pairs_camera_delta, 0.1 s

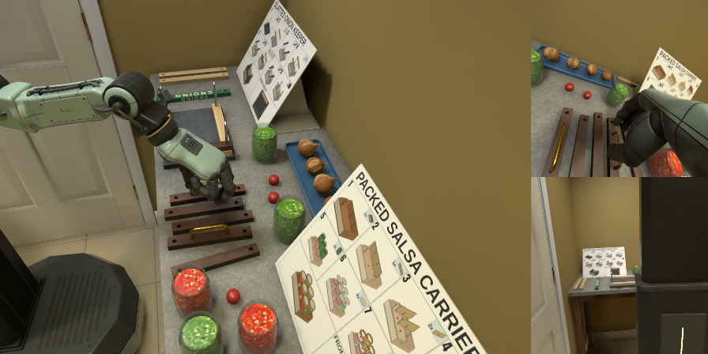R -126 32 837, -2 72 69, 96 21 -19, 35, tips 19 29 149, 31 83 150, 8 84 150, -13 49 80. Base. Camera 711, 2 -73 -68

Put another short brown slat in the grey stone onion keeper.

position x=+10 y=+27 z=-15 rotation rx=-0.8 ry=+11.1 rz=+10.4 thumb thumb_x=+0 thumb_y=+0 thumb_z=+0 index index_x=+0 index_y=+0 index_z=+0 middle middle_x=+0 middle_y=+0 middle_z=+0 ring ring_x=+0 ring_y=+0 ring_z=+0 | base forward=+0 left=+0 turn_left=+0.0
